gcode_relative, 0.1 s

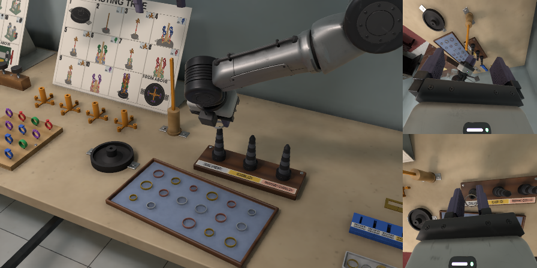R 132 -189 134, 59 -2 -81, -3 -100 0, 27. L 279 14 319, -20 -18 -96, 67 -74 0, 94. Base. Camera -669 -430 670, 77 27 -57, 34 -94 0

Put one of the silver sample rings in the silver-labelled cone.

T1 G91 G1 X0.7 Y-0.3 Z-0.1 A0.0 B0.0 C0.0 S24.1
